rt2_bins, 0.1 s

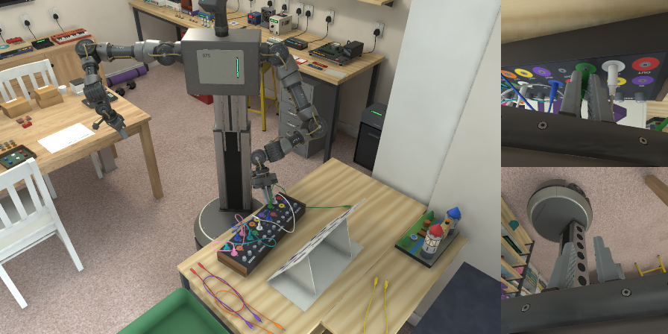R 217 -510 1034, -24 20 -95, -62 -79 -1, 24. L 491 247 881, 51 27 -82, -47 88 1, 10. Base. Camera 1806 289 2115, -78 -8 -62, -8 100 -2

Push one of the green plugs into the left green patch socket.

0 128 128 128 128 128 128 200 128 128 125 128 128 128 255 128 128 128
